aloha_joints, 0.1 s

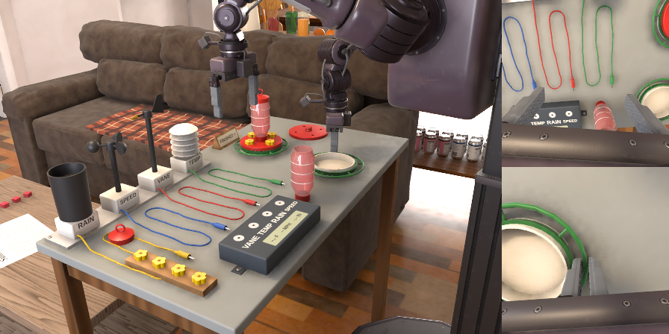R joints 88 34 -115 106 -65 -9 127, 409 -134 27, 0 0 -100, 54 -84 0, 9. L joints 124 41 -122 107 -74 22 152, 472 199 233, 0 0 -100, 0 -100 0, 110. Torso joints 711. Base. Camera -325 987 577, 63 -66 -41, -73 -68 -4
[2.165, 0.707, -2.128, 1.869, -1.299, 0.376, 2.659, 1.00, 1.533, 0.599, -2.009, 1.851, -1.137, -0.155, 2.224, 0.08, 0.711, 0.000, 0.000, 0.000]

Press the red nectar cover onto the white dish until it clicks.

[2.165, 0.707, -2.128, 1.869, -1.299, 0.376, 2.660, 1.00, 1.580, 0.630, -1.980, 1.866, -1.182, -0.111, 2.213, 0.09, 0.711, 0.000, 0.000, 0.000]
